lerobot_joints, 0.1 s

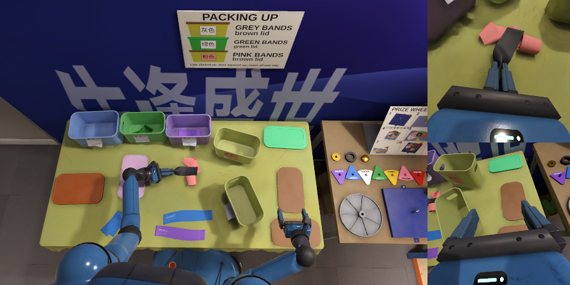R joints 53 -8 133 45 -93 133, 412 -398 995, 78 13 -62, 17 -99 0, 94. L joints 21 12 65 57 -78 83, 551 202 768, 38 -73 -56, -89 -46 0, 9. Torso joints 682. Base. Camera 166 -104 2247, 37 7 -93, 18 -98 0
{"right_j1.pos": 53.1, "right_j2.pos": -8.4, "right_j3.pos": 133.2, "right_j4.pos": 44.6, "right_j5.pos": -93.2, "right_j6.pos": 132.8, "right_grip.pos": 100, "left_j1.pos": 21.2, "left_j2.pos": 12.2, "left_j3.pos": 65.3, "left_j4.pos": 57.1, "left_j5.pos": -77.8, "left_j6.pos": 83.2, "left_grip.pos": 9, "t1.pos": 682.1, "forward.pos": 0.0, "left.pos": 0.0, "turn_left.pos": 0.0}

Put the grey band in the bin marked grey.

{"right_j1.pos": 53.0, "right_j2.pos": -8.4, "right_j3.pos": 133.2, "right_j4.pos": 44.5, "right_j5.pos": -93.2, "right_j6.pos": 132.8, "right_grip.pos": 100, "left_j1.pos": 21.1, "left_j2.pos": 11.8, "left_j3.pos": 66.9, "left_j4.pos": 56.8, "left_j5.pos": -78.4, "left_j6.pos": 84.3, "left_grip.pos": 5, "t1.pos": 682.0, "forward.pos": 0.1, "left.pos": 0.2, "turn_left.pos": 0.0}
